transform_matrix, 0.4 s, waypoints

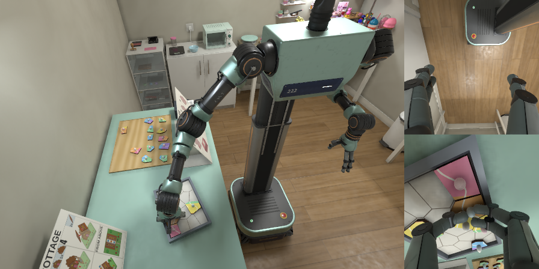R 320 -607 27, -23 -10 -97, -3 -99 11, 5, tips 0 -14 130, 12 11 132, -12 6 129. L 173 242 85, 0 -3 -100, -100 7 0, 126, tips 0 75 145, 12 -74 147, -12 -74 147. Base. Camera 758 -479 930, -72 6 -69, 14 99 -5
right matrix: 0.973 -0.029 -0.231 0.320 -0.054 -0.993 -0.104 -0.607 -0.226 0.114 -0.967 0.027; gripper: 0.005; thumb: 0.000 -0.014 0.130; index: 0.012 0.011 0.132; middle: -0.012 0.006 0.129
left matrix: -0.067 -0.998 -0.004 0.173 -0.997 0.067 -0.032 0.242 0.032 0.002 -0.999 0.085; gripper: 0.126; thumb: 0.000 0.075 0.145; index: 0.012 -0.074 0.147; middle: -0.012 -0.074 0.147
base: 0.000 0.000 0.000

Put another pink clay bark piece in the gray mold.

right matrix: 0.973 -0.029 -0.231 0.320 -0.055 -0.993 -0.105 -0.606 -0.226 0.115 -0.967 0.023; gripper: 0.007; thumb: 0.000 -0.015 0.130; index: 0.012 0.012 0.132; middle: -0.012 0.008 0.129
left matrix: -0.067 -0.998 -0.003 0.173 -0.997 0.067 -0.032 0.242 0.032 0.001 -0.999 0.085
